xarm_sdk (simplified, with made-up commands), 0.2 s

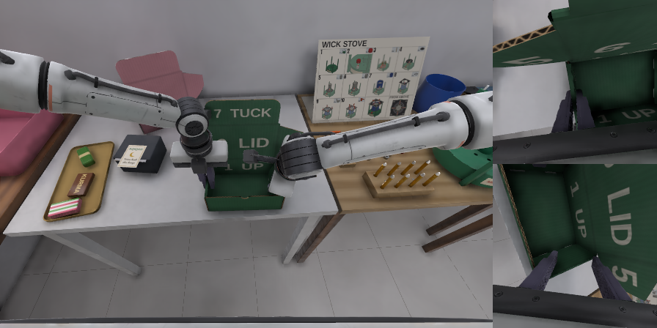R 497 -89 86, 51 1 -86, 82 -31 48, 73. L 481 110 53, 5 0 -100, 3 -100 0, 8. Base. Head 0 52. Camera 145 0 569, 62 0 -78, 0 -100 0
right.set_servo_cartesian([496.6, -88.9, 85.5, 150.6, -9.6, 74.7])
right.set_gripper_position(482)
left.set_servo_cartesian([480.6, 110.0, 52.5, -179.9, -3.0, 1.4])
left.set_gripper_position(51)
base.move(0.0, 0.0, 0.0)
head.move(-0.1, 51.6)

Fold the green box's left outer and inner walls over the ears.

right.set_servo_cartesian([497.0, -91.0, 83.6, 149.3, -3.5, 82.4])
left.set_servo_cartesian([479.6, 115.7, 49.6, -180.0, -3.0, 1.4])
left.set_gripper_position(1)
